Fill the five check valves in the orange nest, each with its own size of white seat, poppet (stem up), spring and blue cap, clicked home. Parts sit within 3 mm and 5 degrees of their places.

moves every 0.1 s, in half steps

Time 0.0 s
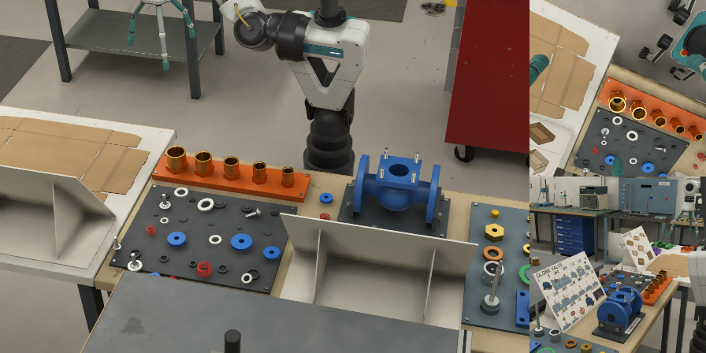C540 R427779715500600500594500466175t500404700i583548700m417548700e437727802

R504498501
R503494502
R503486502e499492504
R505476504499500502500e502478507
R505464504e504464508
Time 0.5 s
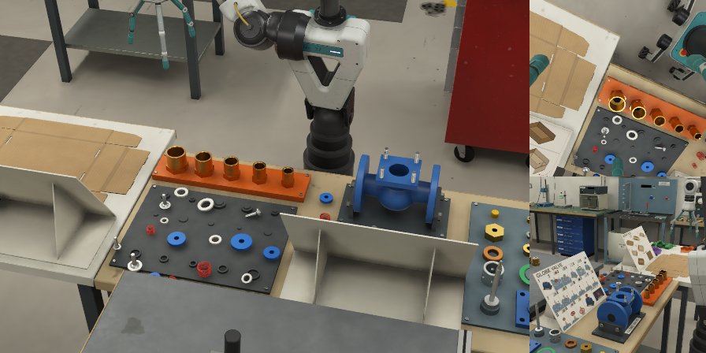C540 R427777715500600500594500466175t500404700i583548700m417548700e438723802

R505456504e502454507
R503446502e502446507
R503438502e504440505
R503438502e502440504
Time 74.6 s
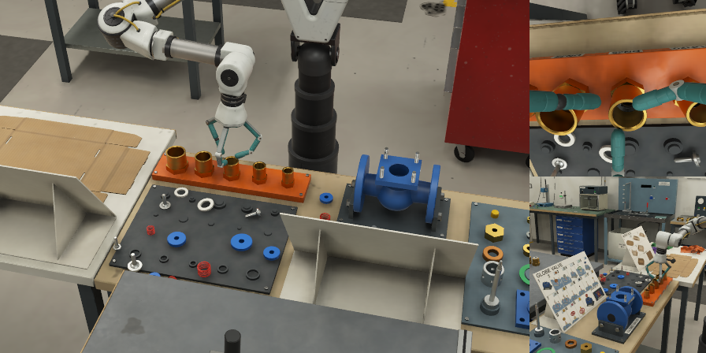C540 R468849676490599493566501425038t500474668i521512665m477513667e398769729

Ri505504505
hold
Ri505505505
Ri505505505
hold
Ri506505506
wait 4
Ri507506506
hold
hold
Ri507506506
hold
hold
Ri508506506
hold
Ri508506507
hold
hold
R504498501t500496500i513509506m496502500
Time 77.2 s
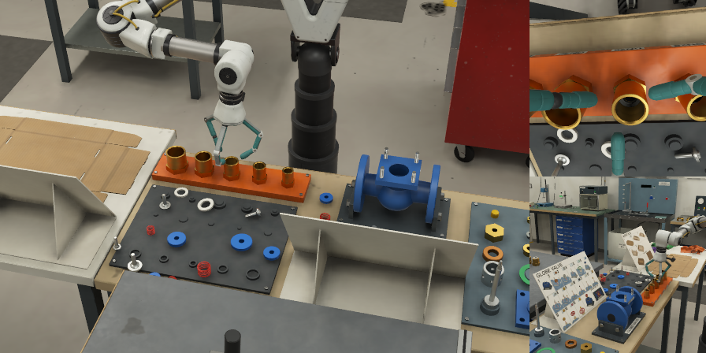C540 R467847676490599493566502425055t500470668i535521673m473515667e398768730

R435488476501496498500i492494495
R415500470504492495500
R404506464504488495500
R398510462506486495500
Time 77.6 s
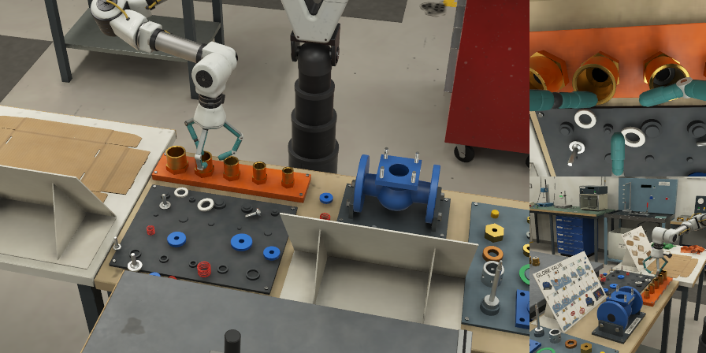C540 R454846671493600495569501428048t500470668i527516668m473515667e393763737

R399514460505486496500
R408522465504486495500
R426532471504486495500
R451534482504488495500
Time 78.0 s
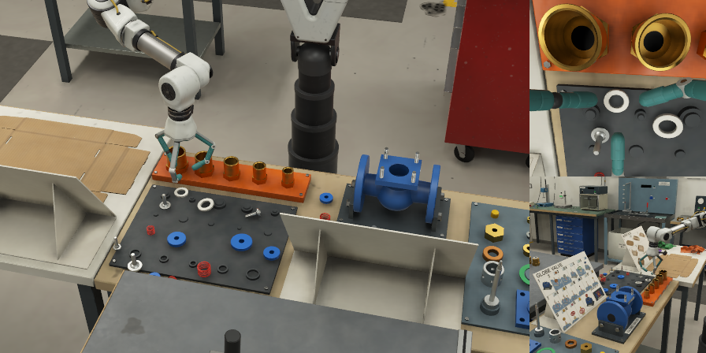C540 R436851663497600498576501435048t500470668i527516668m473515667e391760741

R475532491502492497500
R491520498
R500508500500498500500
hold
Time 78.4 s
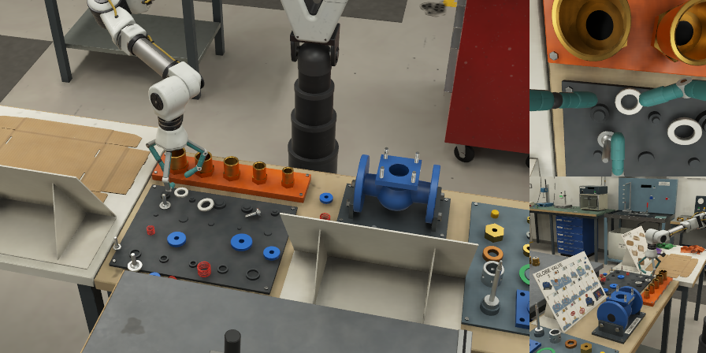C540 R434855663498600499578501437048t500470668i527516668m473515667e391761741

hold
hold
R502510501e500498497
R502524501
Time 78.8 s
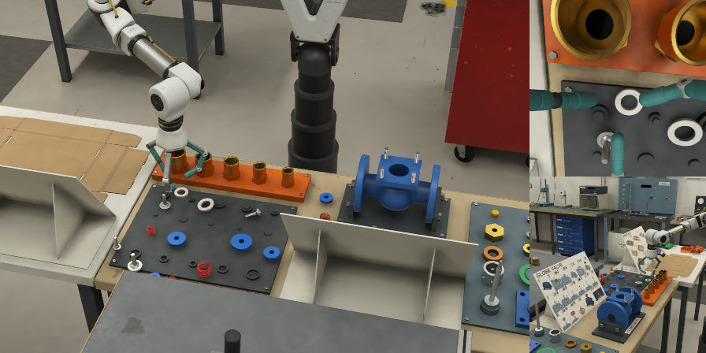C540 R434856663498600499578501438048t500470668i527516668m473515667e391761741

R502536501501500498500
R503538502
R503534502
R502528501500500497500
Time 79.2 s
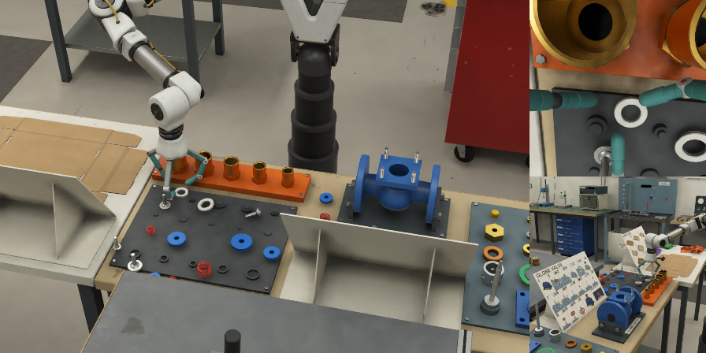C540 R434863663499600500578501438048t500470668i527516668m473515667e392763740

R503520500
R502512501
R503506500
hold
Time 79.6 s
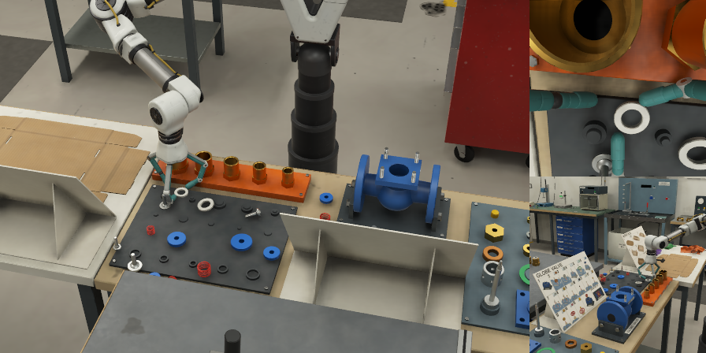C540 R434865663500600500578500438048t500470668i527516668m473515667e393764740

hold
hold
R503500502t500505500i495497500m505497500
R505500504
Rt500505500i496497500
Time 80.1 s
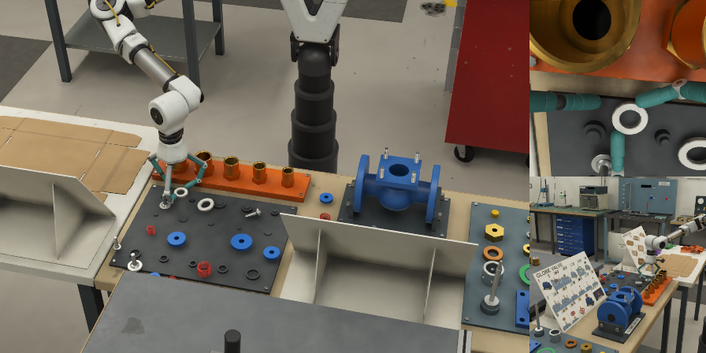C540 R434865663500600500578500438040t500475667i524513668m477513668e393764740

Rt500500499i499499499m501500499
Rt500502499i496498498m504498498
R503498502t500504498i493497497m507497497
R503494502t500504498
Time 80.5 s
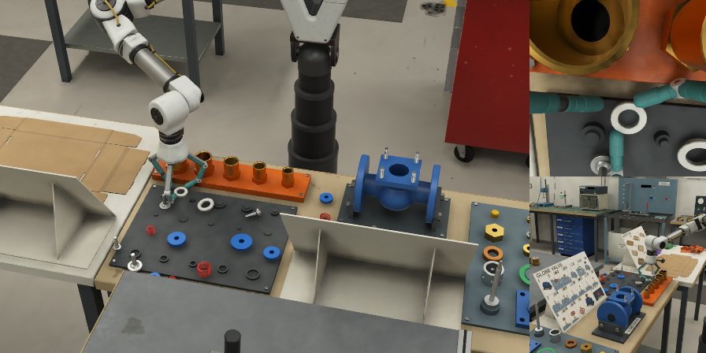C540 R434866663500600500578500438036t500478665i523511667m477511667e393764740

R502486501
R502478501
R502470501
R503464500
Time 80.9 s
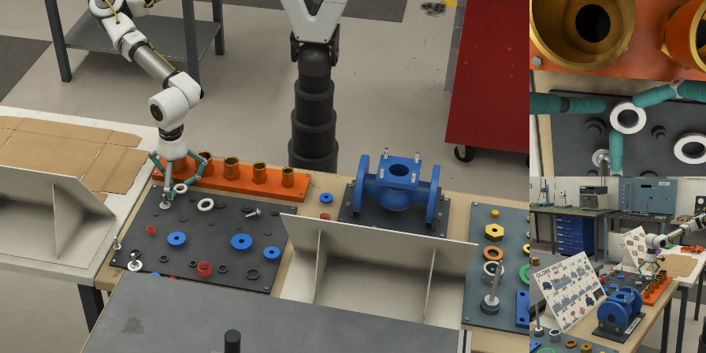C540 R434862663500600500578500438035t500479664i523511667m477511667e392763740

R503456502
R508442506
R513430515
R528428532
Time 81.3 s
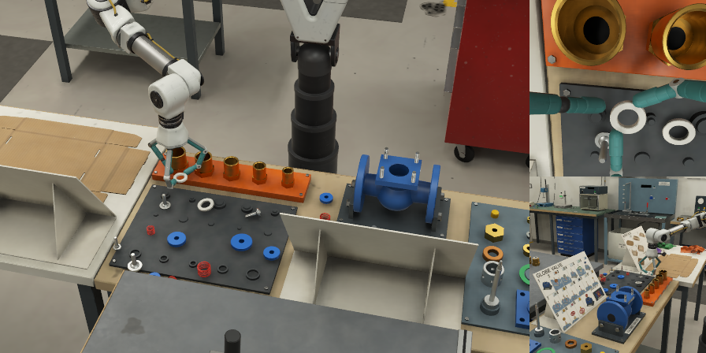C540 R436851665500600499578500438035t500479664i523511667m477511667e390759743

R544436551
R554454564
R557470567e493488525
R554488561e495492519
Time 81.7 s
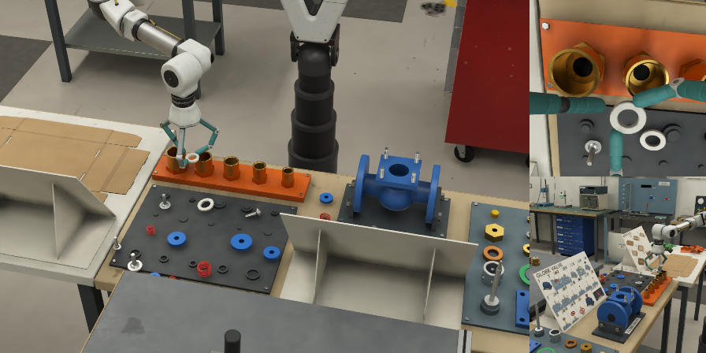C540 R444845675500600499578500438035t500479664i523511667m477511667e389757746

R547498551
R535506537
R522510524
hold
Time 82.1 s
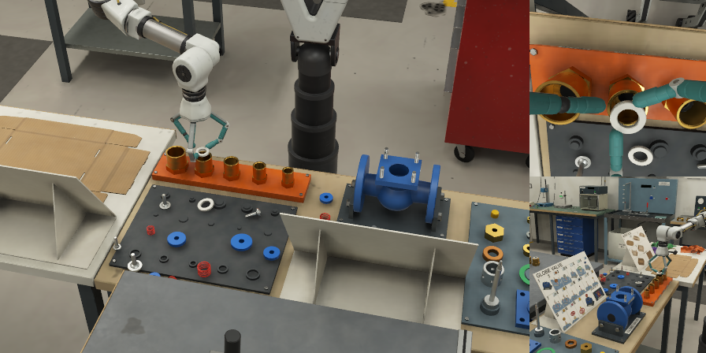C540 R449846681500600500578500438035t500479664i523511667m477511667e389757748

hold
R502500501
hold
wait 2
R502506501
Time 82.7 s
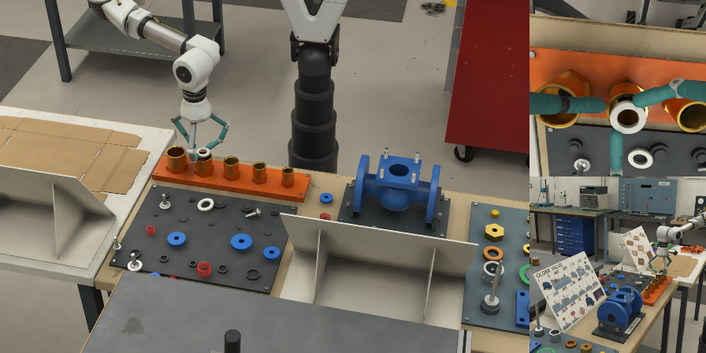C540 R449846681500600500578500438035t500479664i523511667m477511667e389758748

R502512501
R502514501
hold
R504502501
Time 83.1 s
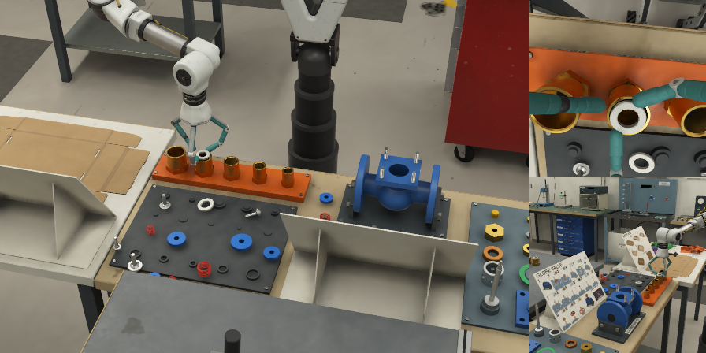C540 R449849681500600500578500438035t500479664i523511667m477511667e389759748

hold
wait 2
R502498501t500499500i495500498m506499498
Rt500496501i498501499m502501499
Rt500493503i501503501m499503501
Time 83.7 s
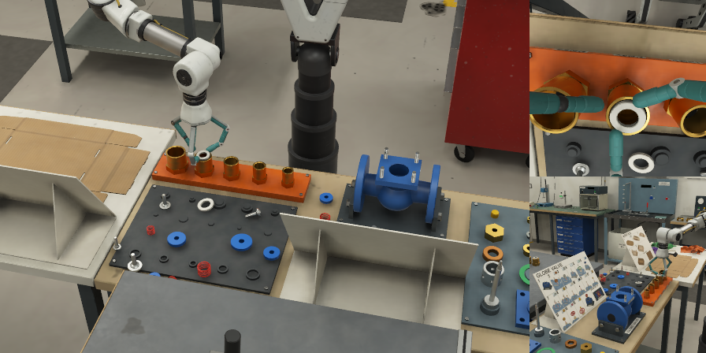C540 R449849681500600500578500438039t500475666i523512667m477512667e389759748

Rt500493503i503504501m498503501
Ri503504501m498503501
Rm498503501
Rm498502501
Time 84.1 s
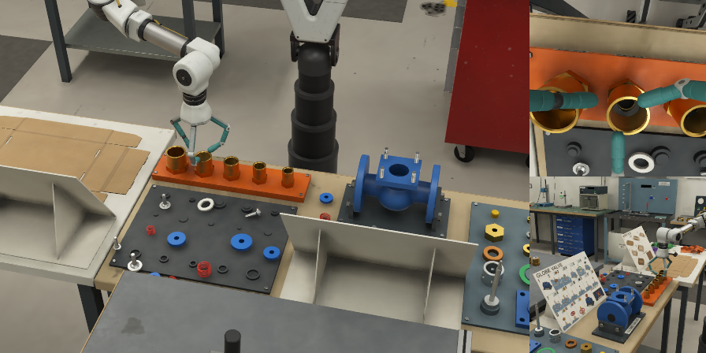C540 R449849681500600500578500438045t500471668i525515667m475515667e389759748

hold
Ri501501501m498501501
hold
Rm498501501
hold
R502496501t500498503i503502505m496502505
R502490501i504502505
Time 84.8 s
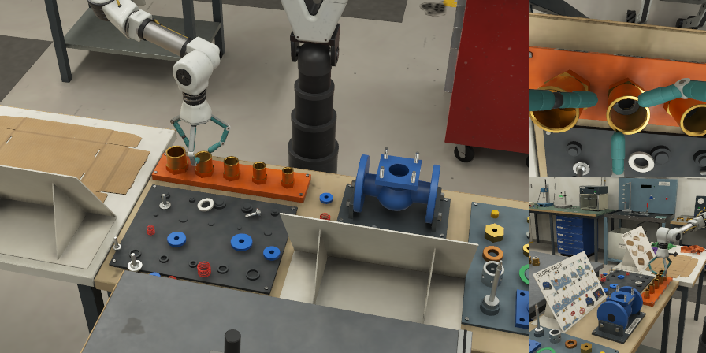C540 R449848681500600500578500438048t500469670i526515669m473516669e389759748

R504484495i504502505
R506480482m499500501
R508482456501492498500i500499500m501499499
R509494429502478494500i498499498m502499498
